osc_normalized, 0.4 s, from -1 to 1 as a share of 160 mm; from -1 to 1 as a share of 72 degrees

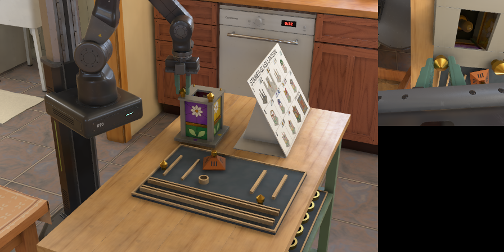R 345 172 196, 0 0 -100, 81 58 0, 24. Base. Camera 1669 -990 958, -66 59 -46, 67 74 -1

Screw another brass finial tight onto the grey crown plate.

[-0.004, 0.000, 0.000, -0.004, 0.005, -0.677, 1.00, 0.000, 0.000, 0.000]
